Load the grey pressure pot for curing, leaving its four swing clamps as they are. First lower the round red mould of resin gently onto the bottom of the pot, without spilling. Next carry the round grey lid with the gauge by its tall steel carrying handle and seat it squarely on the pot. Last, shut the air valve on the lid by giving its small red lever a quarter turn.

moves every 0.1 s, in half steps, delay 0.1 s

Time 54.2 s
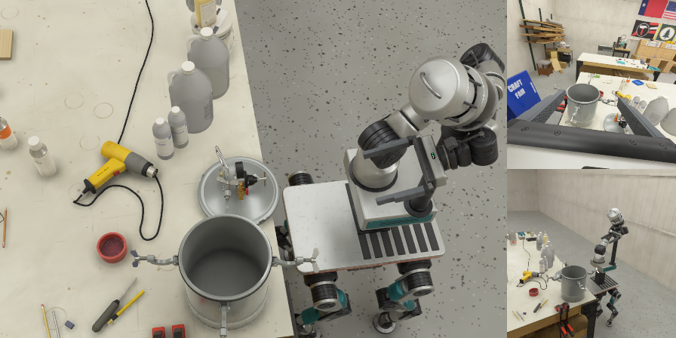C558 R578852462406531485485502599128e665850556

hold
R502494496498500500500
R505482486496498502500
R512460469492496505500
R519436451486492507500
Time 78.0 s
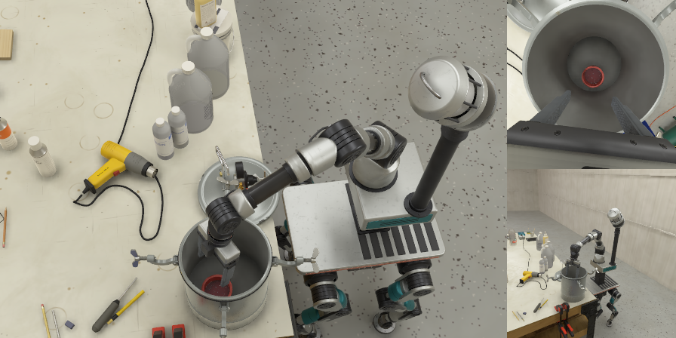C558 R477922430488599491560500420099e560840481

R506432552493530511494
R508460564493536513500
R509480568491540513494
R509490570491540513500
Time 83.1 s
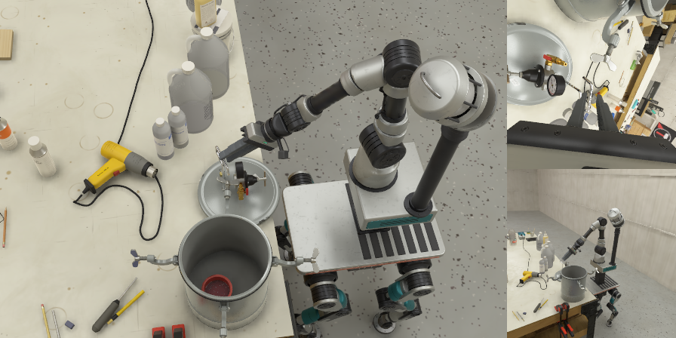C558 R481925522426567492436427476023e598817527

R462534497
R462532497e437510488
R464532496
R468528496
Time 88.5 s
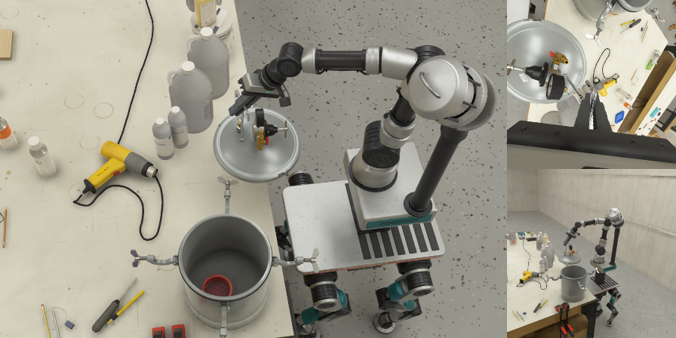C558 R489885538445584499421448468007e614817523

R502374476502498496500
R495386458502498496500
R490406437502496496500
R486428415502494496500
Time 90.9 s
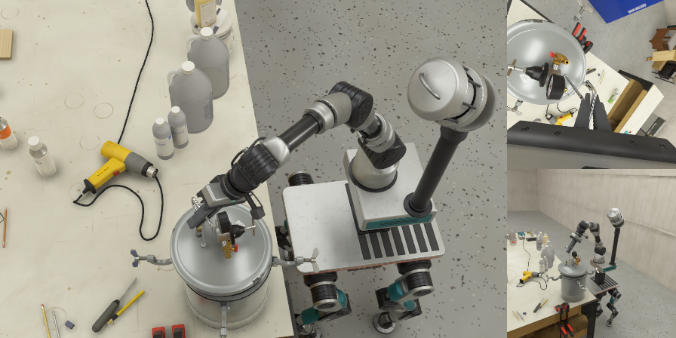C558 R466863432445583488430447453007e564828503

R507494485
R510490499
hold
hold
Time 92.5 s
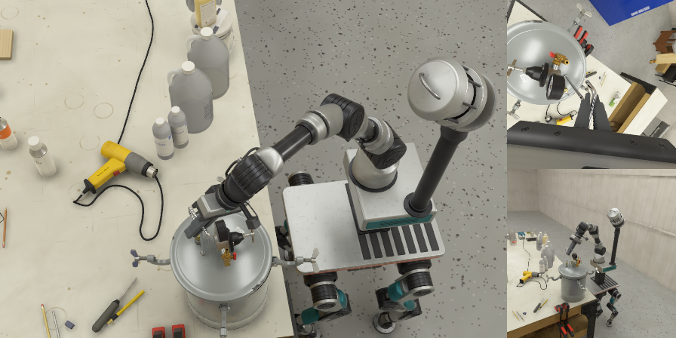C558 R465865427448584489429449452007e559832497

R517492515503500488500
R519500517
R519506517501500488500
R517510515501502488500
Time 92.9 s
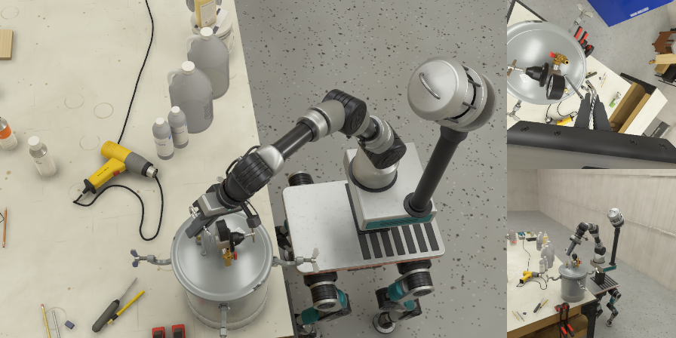C558 R466866429448585488428449452007e560831499

R513508513
R513506509
R511508509503500490500
R511502507
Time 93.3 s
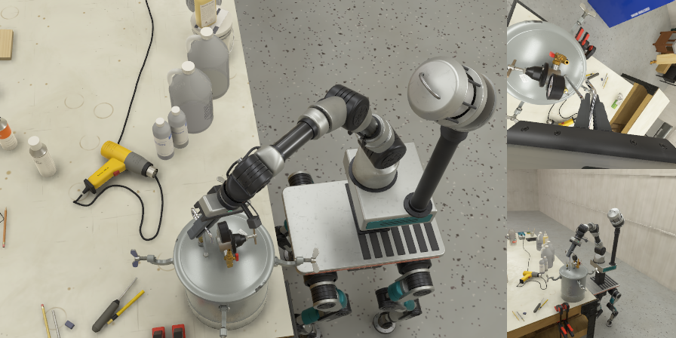C558 R466871430449585488428449453007e562829501

R511500507
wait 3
R508498505502500494500
R506498504500500496500
R504494502496500502500
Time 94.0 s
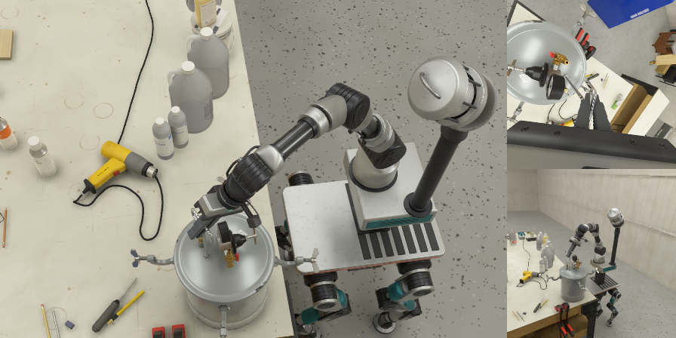C558 R466871430449585487428449453007e562829502

R496504498487500521514
R490496495482500529500
R492498495482500527500
R487494493482500525500
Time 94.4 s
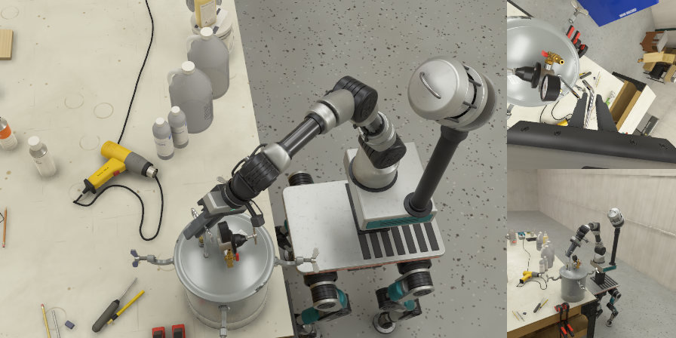C558 R465869429439577481434438457021e568825506

R487490493484500525500
R504482500487500519500
R522476505
R539464515
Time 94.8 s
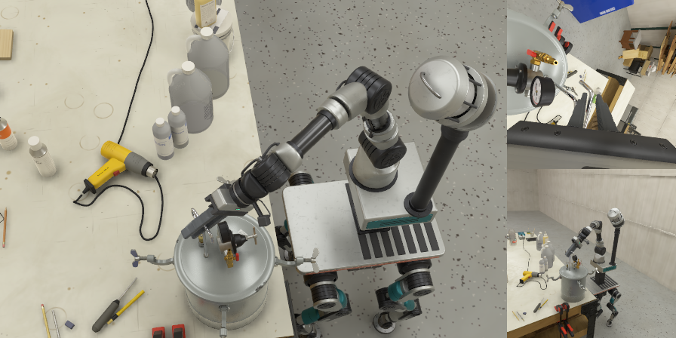C558 R464867428428565474445425464021e576822510

R555454520
R562450524498500498500
R562458522496500494497
R553476518493500486500
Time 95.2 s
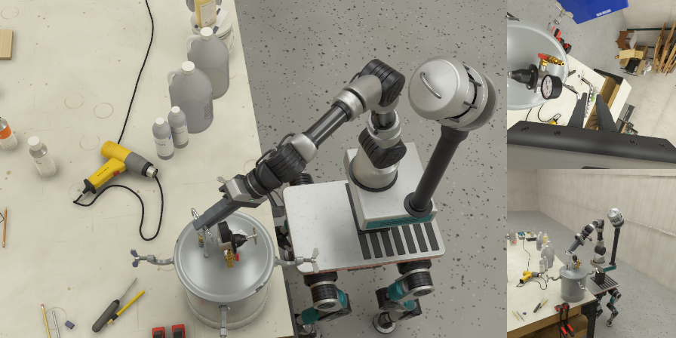C558 R472860431428563473446423465021e585819514

R547494515491500479496
R545506513486500469500
R549512513483502463496
R553512512481502459500
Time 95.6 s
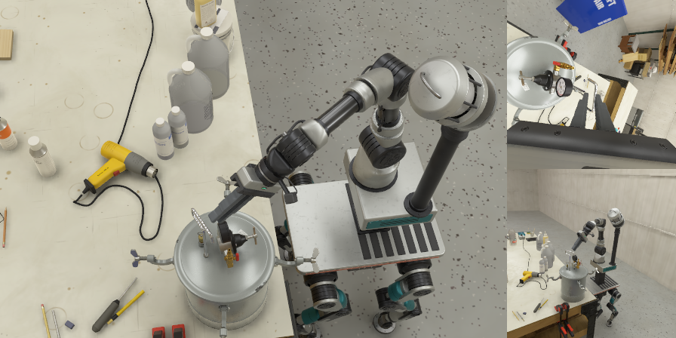C558 R481857434435569469437428470016e591818517

R555512510481500457497
R553514510479500457500
R551520509479500457492
R540536505481500457500
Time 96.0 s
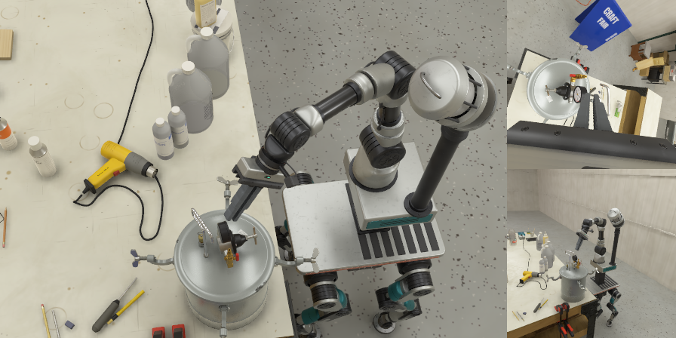C558 R491859436454579460421443478008e592817518

R526554500481500457500
R510568495483500461500
R501570492484500467500
R499556492488500475500
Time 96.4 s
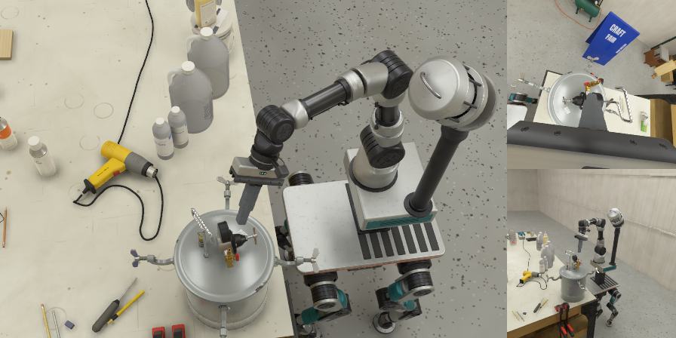C558 R496868437475583451408463484000e588818519

R498538496493500482500
R500520498
hold
hold
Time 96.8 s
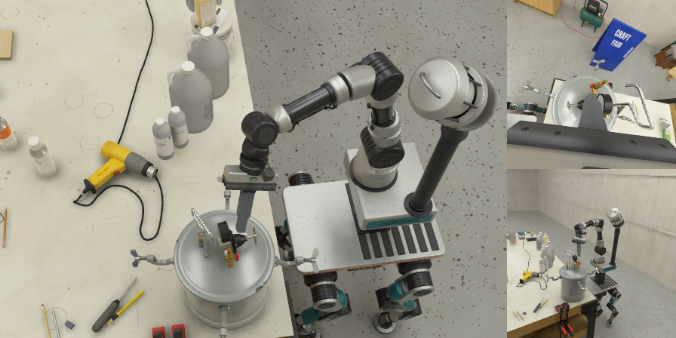C558 R496876436485583446405474486000e583819518

hold
R498506494
R497516488
R495532478
R492544472
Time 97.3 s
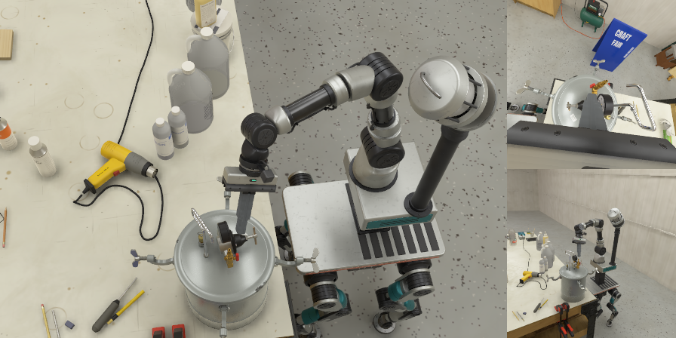C558 R496877435485583446405474486000e582819518

R492548466
R494546464498502500500
R500530466
R504514468
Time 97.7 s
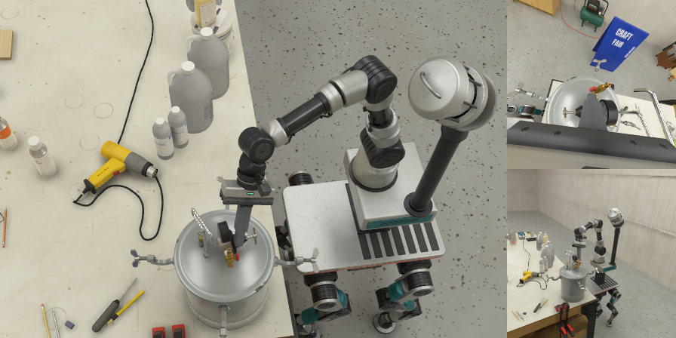C558 R495885429485583446404474486000e578820516

R508500469
R508496469
R510494465
R510494467
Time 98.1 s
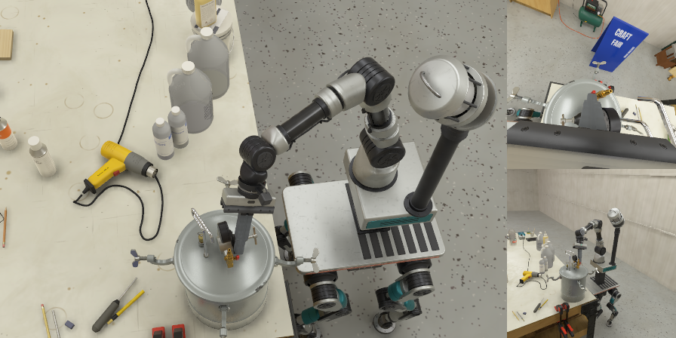C558 R495886425485583446404474487000e577821515

R508496471
R508500473
R508506475
R506510478
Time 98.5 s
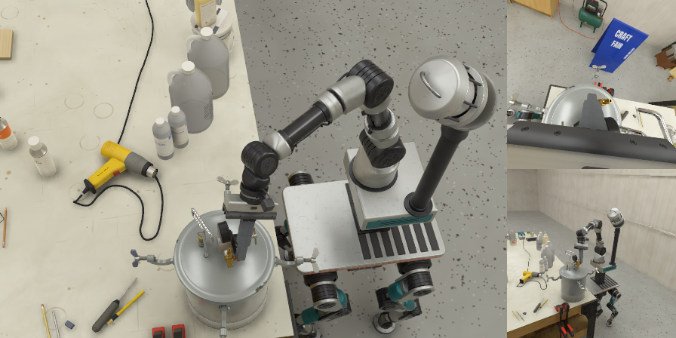C558 R496885420485583446404474487000e576821513

R505514484
R503518486
R503520488
R501520490
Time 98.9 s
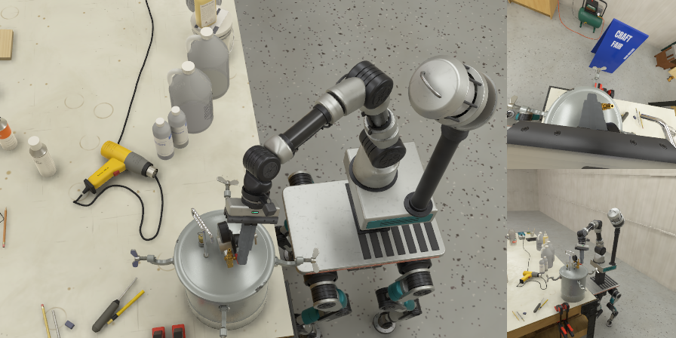C558 R497887418484582446404473487000e576821512

R502516494
hold
hold
R504504498
R508488501502498498510
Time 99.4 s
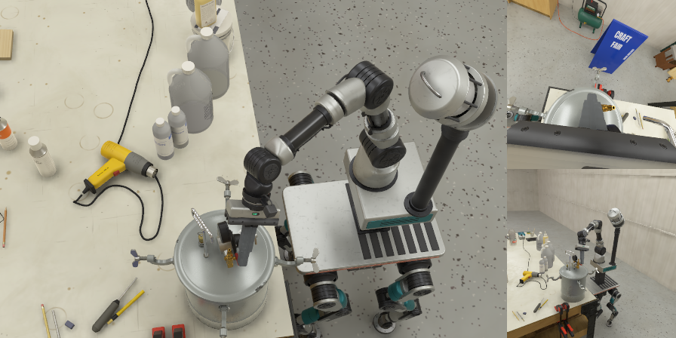C558 R497887417484582445405473487000e576821512

R518460505502498498509
R529428512500500500521
R541406515500500500500
R549398517500500500540
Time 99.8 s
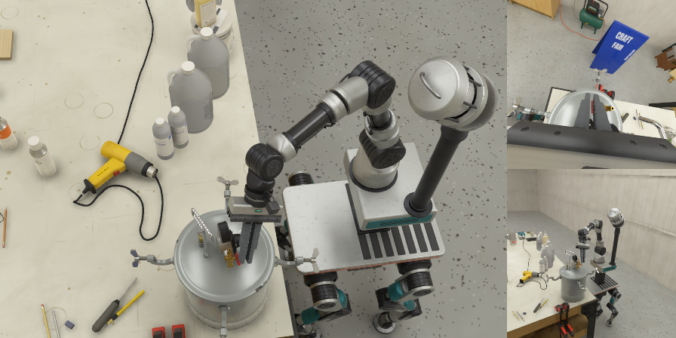C558 R500881418485582446404474487009e579820513

R556398526500500500529
R561402538500500498534
R559414548
R554430551500500498515
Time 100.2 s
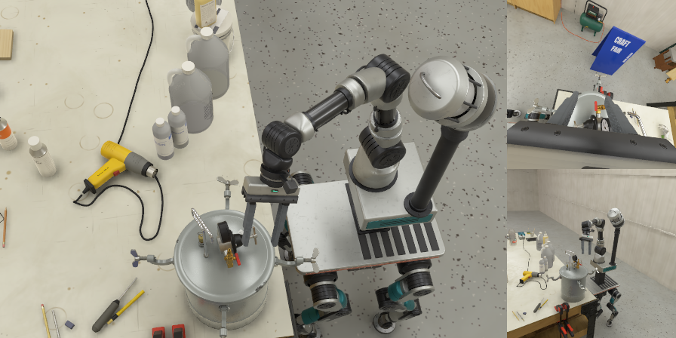C558 R510863423485582445404473487075e588818517

R541450541
R526466530
R513484515
hold
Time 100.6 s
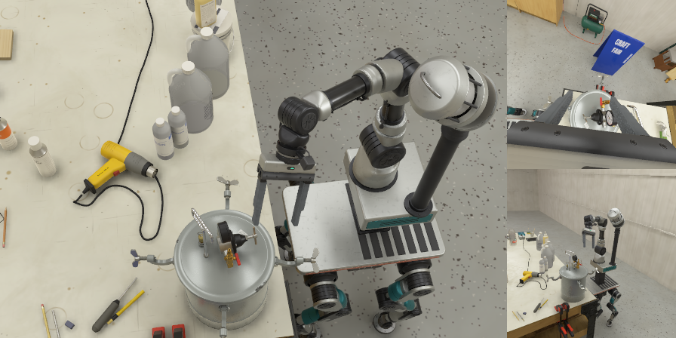C558 R518853430485582445404474487090e597817520

hold
R500500500
hold
hold
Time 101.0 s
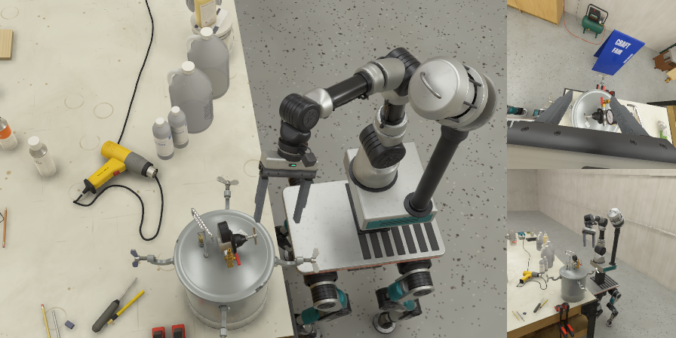C558 R518852431485582445404474487090e597817520

hold
hold
hold
hold
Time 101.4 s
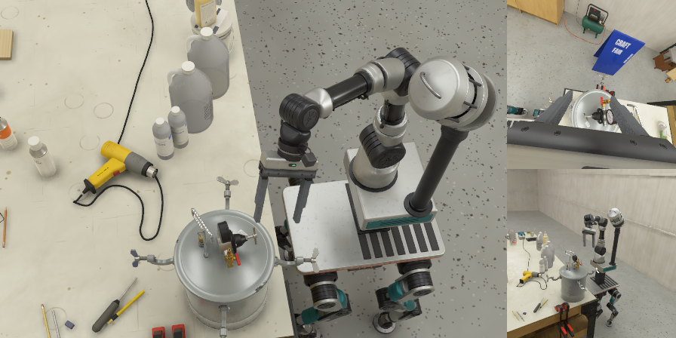C558 R518852431485582445404474487090e597817520

hold
hold
hold
hold
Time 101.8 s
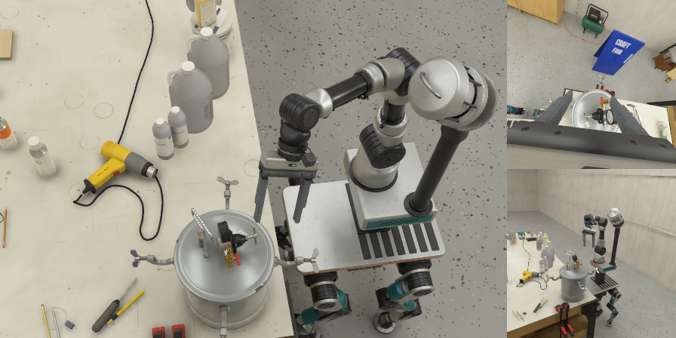C558 R518852431485582445404474487090e597817520

done
